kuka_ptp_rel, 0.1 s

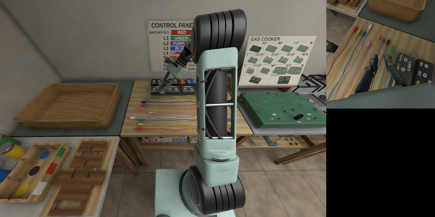R joints -8 35 -14 84 41 82 35, 534 141 123, -19 56 -81, 82 55 19, 21. Torso joints 292. Base. Camera -3 134 564, 65 0 -76, -1 -100 0

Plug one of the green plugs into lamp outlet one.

PTP_REL {A1 0.61, A2 1.15, A3 0.31, A4 -0.12, A5 2.43, A6 -0.34, A7 1.91}
